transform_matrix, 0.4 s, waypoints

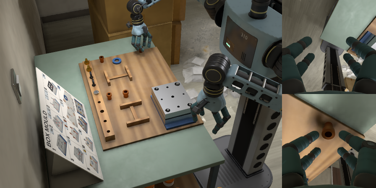R 345 -469 53, -9 19 -98, -91 -42 0, 35, tips 18 -25 131, 19 26 131, -19 25 131, -19 -25 131. L 420 277 247, -1 0 -100, 39 -92 0, 61, tips 19 39 131, 19 -39 131, -19 -38 131, -19 38 131. Base. Camera 872 857 1037, -26 -68 -68, -92 38 -4
right matrix: 0.414 -0.906 -0.088 0.345 -0.885 -0.423 0.195 -0.469 -0.214 -0.003 -0.977 0.053; gripper: 0.035; thumb: 0.018 -0.025 0.131; index: 0.019 0.026 0.131; middle: -0.019 0.025 0.131; ring: -0.019 -0.025 0.131
left matrix: 0.922 0.387 -0.007 0.420 0.387 -0.922 -0.002 0.277 -0.007 -0.001 -1.000 0.247; gripper: 0.061; thumb: 0.019 0.039 0.131; index: 0.019 -0.039 0.131; middle: -0.019 -0.038 0.131; ring: -0.019 0.038 0.131
base: 0.000 0.000 0.000

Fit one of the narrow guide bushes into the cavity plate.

right matrix: 0.413 -0.907 -0.085 0.345 -0.886 -0.422 0.194 -0.468 -0.212 -0.004 -0.977 0.050; gripper: 0.025; thumb: 0.018 -0.019 0.131; index: 0.019 0.021 0.131; middle: -0.019 0.018 0.131; ring: -0.019 -0.018 0.131
